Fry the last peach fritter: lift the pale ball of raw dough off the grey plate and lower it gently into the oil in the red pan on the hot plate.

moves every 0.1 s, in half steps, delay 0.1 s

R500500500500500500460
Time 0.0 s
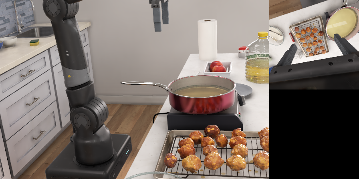C519 R516560572499600500526500596110e431539608

R506506508500500500460
R515514525500500500460
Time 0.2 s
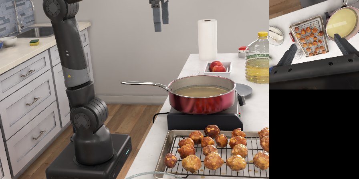C519 R517560572499600500526500596110e431539608

R528524546
R538536564
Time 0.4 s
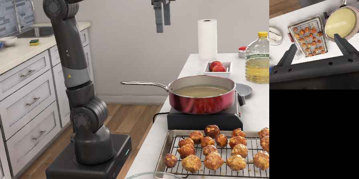C519 R519562576499600500526500596110e431539608

R547544578500500500460
R549548582
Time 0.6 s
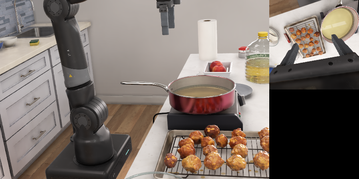C519 R523567583499600500526500596093e431539608

R550548584
R550548581501500499500
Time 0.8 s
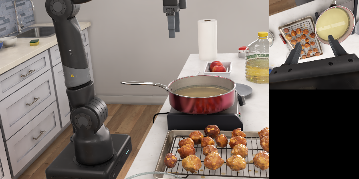C519 R529572592499600500527501596075e433539608

R550548581
R550550581
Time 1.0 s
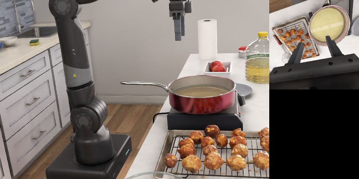C519 R534577601499600500527500596066e435538608

R550550584
R549550582
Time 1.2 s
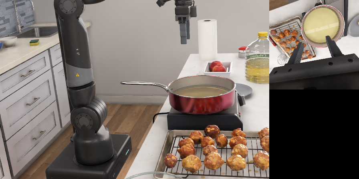C519 R540583610499600500527500596066e439538607

R549550582
R550550581
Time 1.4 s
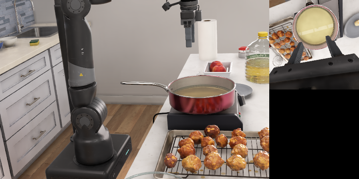C519 R545588619499600500527500596066e444538607

R550550581
R550550581
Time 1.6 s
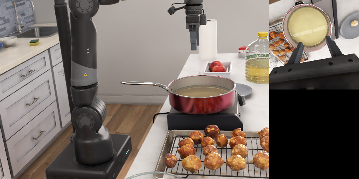C519 R550594628499600500527501596066e451538607

R549552579
R549552579
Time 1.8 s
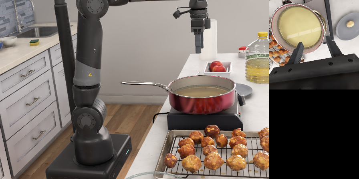C519 R556600637499600500527501596066e458539607

R549552579
R549554579
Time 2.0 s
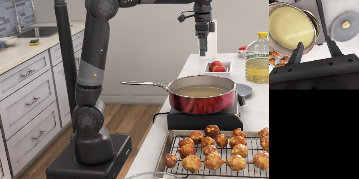C519 R561606646499600500526501596066e466541608

R549556579
R547556578
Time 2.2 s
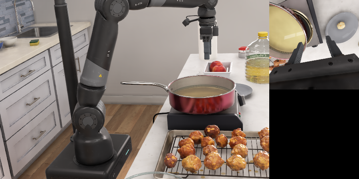C519 R566612655499600500526501596066e475543609

R549558577
R547560578
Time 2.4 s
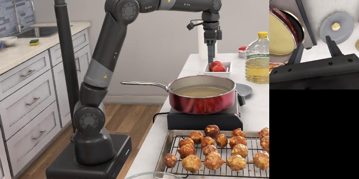C519 R572618663499600500526501596066e484546612

R546562577
R544564572
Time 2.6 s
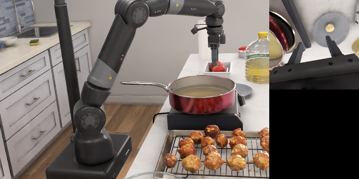C519 R577625672499600500526501596066e492551616

R541566567
R538568561
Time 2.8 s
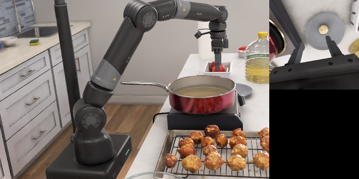C519 R581632680499600499526501596066e500556621

R528562546
R516548524
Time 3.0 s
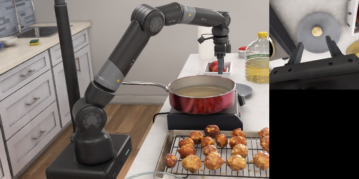C519 R585640686499600500526501596066e506561625

R507528510
R503510503501500499500
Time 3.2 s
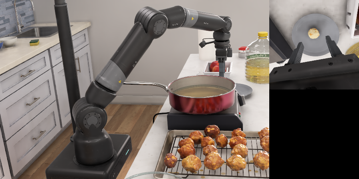C519 R587644688499600500526501596066e509564628

R500502500
hold
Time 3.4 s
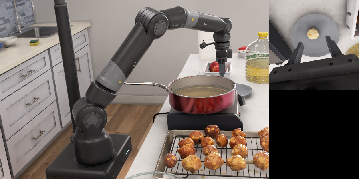C519 R587645688500600500526500596066e509565628

hold
R500508497
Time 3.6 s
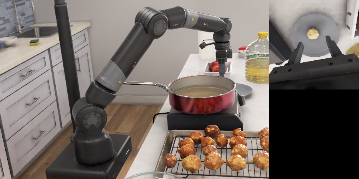C519 R587645688500600500526500596066e509565628

R500524494
R498544493
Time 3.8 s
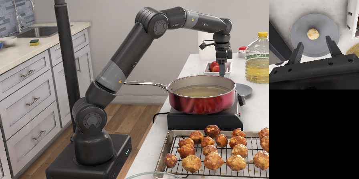C519 R587646688500600500526500596066e509565628

R500558494
R500558494
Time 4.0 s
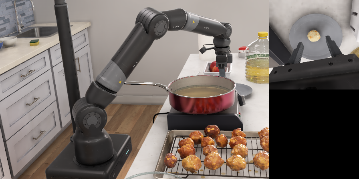C519 R587652687500600500526500596066e510565628

R500546497
R500532500
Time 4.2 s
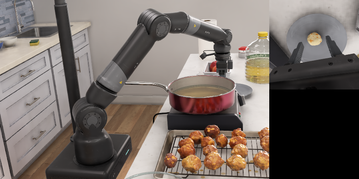C519 R587658687500600500526500596066e511567628

R499524501
R500516500
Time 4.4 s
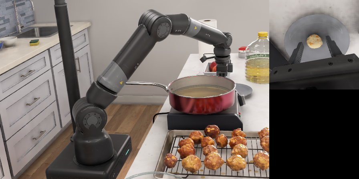C519 R587661687500600500526500596066e512567628

R500506500
hold
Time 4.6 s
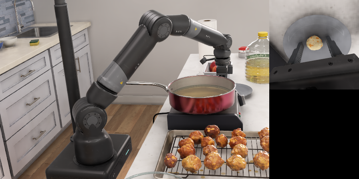C519 R587663687500600500526500596066e513568628

R500498500500500500467
hold
hold
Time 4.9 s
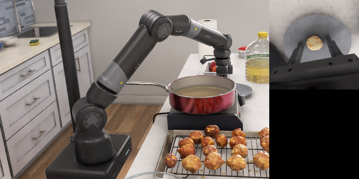C519 R587663687500600500526500596066e513568628

hold
hold
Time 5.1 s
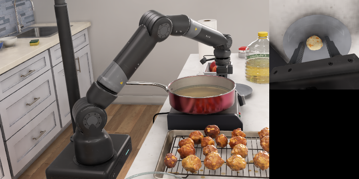C519 R587663687500600500526500596056e513568628

hold
hold
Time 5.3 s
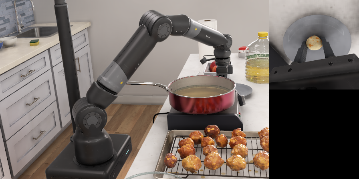C519 R587663687500600500526500596038e513568628

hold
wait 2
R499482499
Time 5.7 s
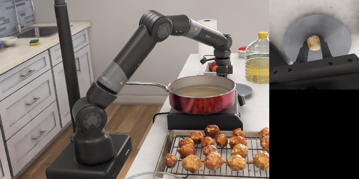C519 R587663687500600500526500596034e513568628

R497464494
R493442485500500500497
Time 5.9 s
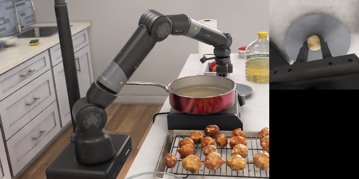C519 R586660686500600500526500596034e512568628

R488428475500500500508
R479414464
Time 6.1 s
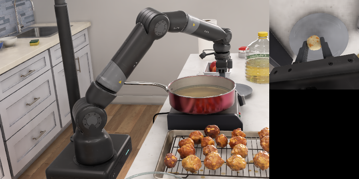C519 R586653684500600500526500596037e510565627

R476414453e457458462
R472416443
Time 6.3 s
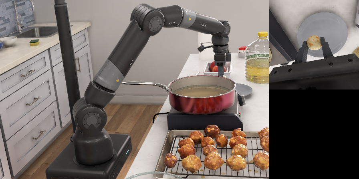C519 R583644680500600500526500596038e505561624

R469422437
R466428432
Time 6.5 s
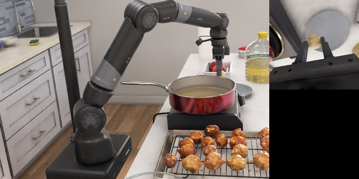C519 R580635674500600500526499596038e500556619

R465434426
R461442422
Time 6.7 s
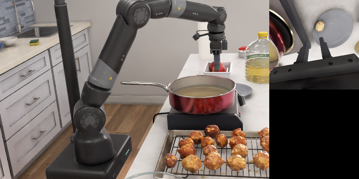C519 R576627666500600501526499596032e493551615

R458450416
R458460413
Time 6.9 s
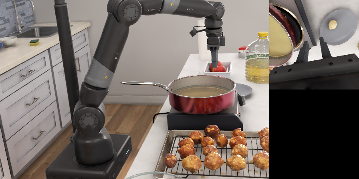C519 R572621657500600501526499596032e486547612

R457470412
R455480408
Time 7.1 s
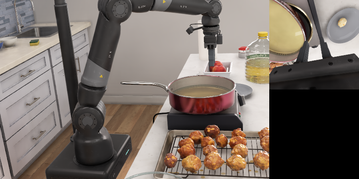C519 R568617647500600501526499596032e478544609

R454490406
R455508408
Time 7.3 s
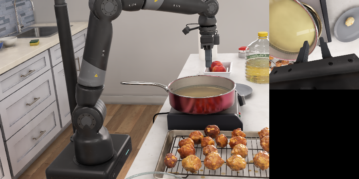C519 R563616637500600501526499596032e470541607

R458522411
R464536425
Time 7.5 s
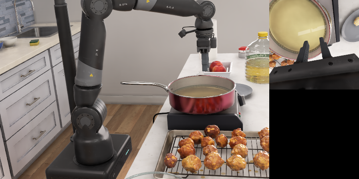C519 R558617627500600501526499596032e462540606

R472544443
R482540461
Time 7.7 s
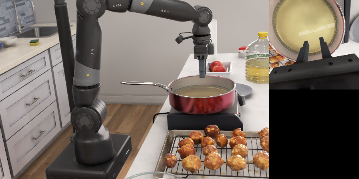C519 R554622620500600501527499596032e458539605

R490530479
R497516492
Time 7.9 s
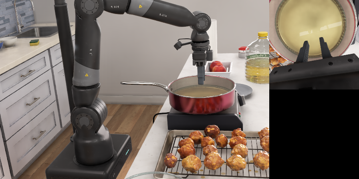C519 R552626616500600501526499596032e456539605

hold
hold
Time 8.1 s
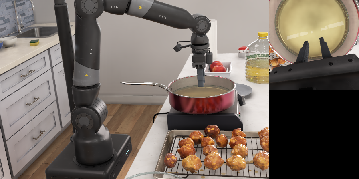C519 R552627615500600501526500596032e456539605

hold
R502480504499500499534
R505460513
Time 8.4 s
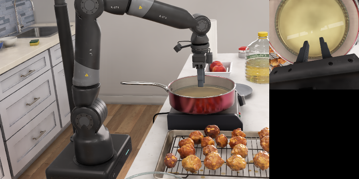C519 R552627615500600500526500596032e456539605

R514448535
R527446559
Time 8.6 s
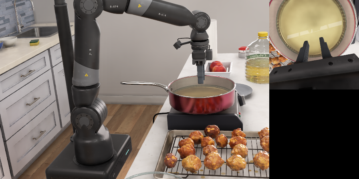C519 R553623617501600500526500596035e455539605

R536454578
R541466588
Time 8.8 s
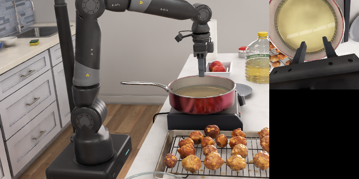C519 R555617623501600500527500596053e458539605

R541480594
R542492595
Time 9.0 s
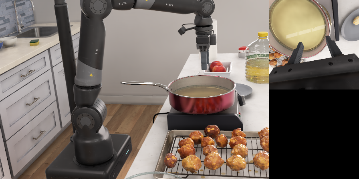C519 R560613632500600500527500596066e463540606

R542502595
R544510594
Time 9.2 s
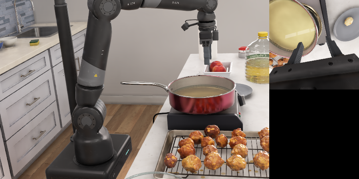C519 R564612643500600499527501596066e471542607

R542518595
R542528592
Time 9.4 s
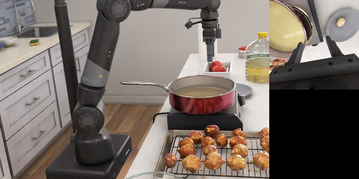C519 R569613653500600499527501596066e479544610

R541538588
R539548584
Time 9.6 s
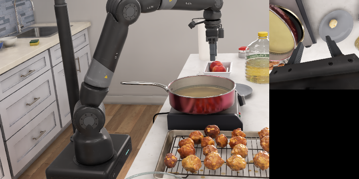C519 R574616663500600499526501596066e487548613

R536562575
R530574564
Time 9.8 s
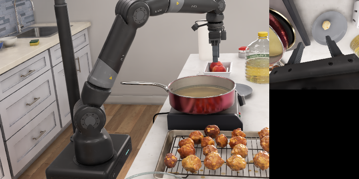C519 R578621673500600499526501596066e494552618

R522580546
R516582532
